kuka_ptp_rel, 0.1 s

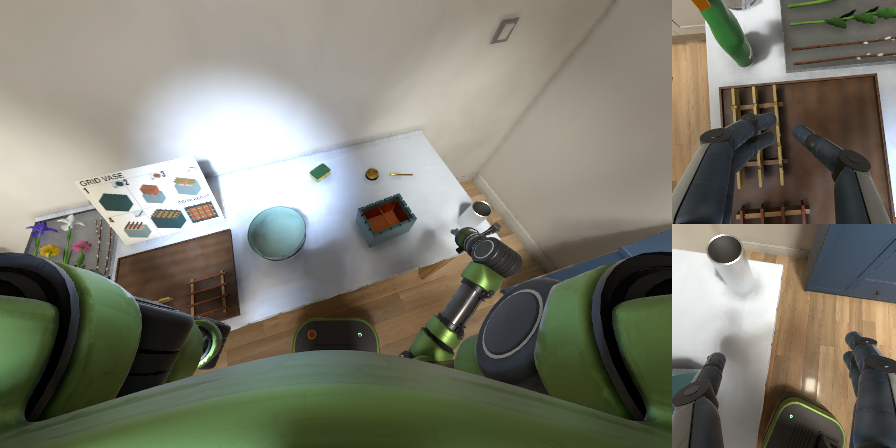R joints 38 -17 134 23 -78 103, 381 -446 218, 19 -49 -85, -86 -49 9, 126, tips 0 -75 146, 12 74 147, -12 74 147. L joints 76 10 98 28 -75 103, 233 746 163, -10 39 -92, 99 14 -5, 18, tips 0 18 146, 12 -17 147, -12 -17 147. Torso joints 662. Base. Camera 97 1 909, 48 0 -88, 0 -100 0

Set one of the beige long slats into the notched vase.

L: PTP_REL {A1 0.45, A2 0.69, A3 -0.87, A4 -0.37, A5 0.27, A6 0.28}
L: GRIP(17.8)
